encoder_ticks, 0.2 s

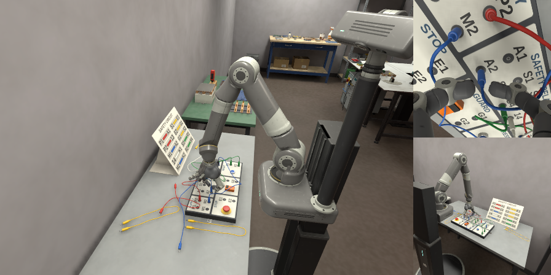R joints 16 30 2 136 -33 21 40, 389 -121 930, -7 -12 -99, 84 -55 0, 17, tips 0 -21 157, 30 125 157, 0 19 160, -30 125 157. Torso joints 874. Base. Camera 303 886 1844, 10 -85 -51, -99 -13 2
2227,2388,2066,3597,1673,2291,2503,17,0,-21,157,30,125,157,0,19,160,-30,125,157,874,0,0,2048

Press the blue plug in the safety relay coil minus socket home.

2230,2389,2068,3596,1675,2293,2501,17,0,-21,157,30,125,157,0,20,160,-30,125,157,874,0,0,2048
